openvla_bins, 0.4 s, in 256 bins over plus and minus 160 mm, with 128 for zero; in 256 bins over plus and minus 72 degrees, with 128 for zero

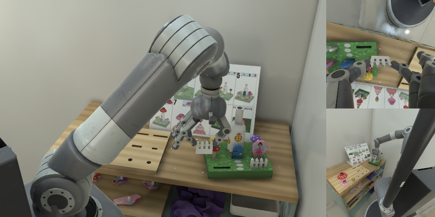R 140 107 1193, -2 86 51, -100 -4 2, 50, tips 0 -38 175, 30 98 175, 0 35 178, -30 103 173. Camera 828, 0 -86 -50

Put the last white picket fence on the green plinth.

172 153 125 128 124 126 58 128 128 128 128 125 129 128 128 128 128 126 128
